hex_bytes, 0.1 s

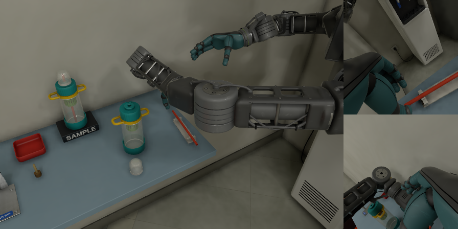R 120 472 845, -53 35 -77, -82 1 57, 96, tips 15 -12 123, 21 106 124, 4 106 125, -13 106 121. L 5 660 839, 1 100 -2, -91 0 -41, 33, tips 15 -22 125, 24 -70 126, 6 -70 126, -10 -40 66. Base. Camera 727, 0 65 76, 100 0 0

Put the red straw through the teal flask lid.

8008008008008008000008008008008008008008008008008008008007F57FE86D800800800BFA80081A801800822800800800800800800800800800800
